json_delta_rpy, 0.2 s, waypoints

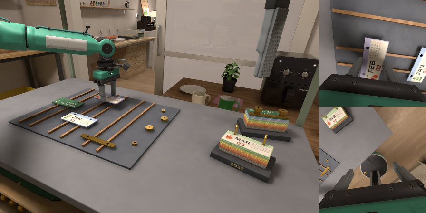R 497 -59 334, 0 0 -100, 0 -100 0, 110. L 493 648 53, 0 0 -100, -85 -53 0, 57. Base. Camera 269 -131 387, 48 76 -43, 86 -51 4

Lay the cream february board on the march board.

{"right": {"position": {"x": -0.1, "y": -0.3, "z": 0.0}, "rotation": {"roll": 0.0, "pitch": -0.1, "yaw": 0.0}}, "left": {"position": {"x": 12.5, "y": -30.1, "z": 34.6}, "rotation": {"roll": -0.1, "pitch": 0.0, "yaw": -0.5}, "grip": 0.42}, "base": {"forward": 0.1, "left": 0.0, "turn_left": 0.0}}
